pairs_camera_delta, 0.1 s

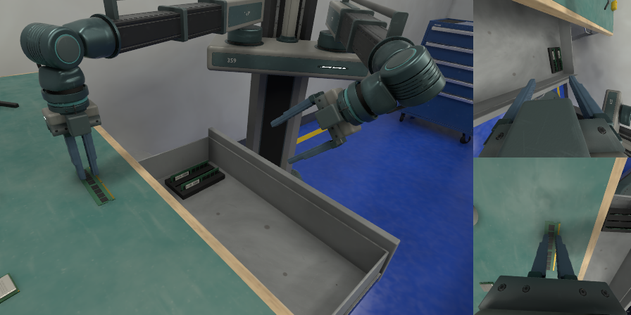R -299 27 582, -5 84 54, 75 -32 58, 13. L 99 -34 580, -64 34 69, -40 -91 8, 70. Camera 1229, 5 -84 -54

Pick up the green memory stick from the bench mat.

R: position x=+0 y=+0 z=+0 grip=+35 | L: position x=+0 y=+0 z=+0 rotation rx=+0.1 ry=-0.1 rz=+0.0
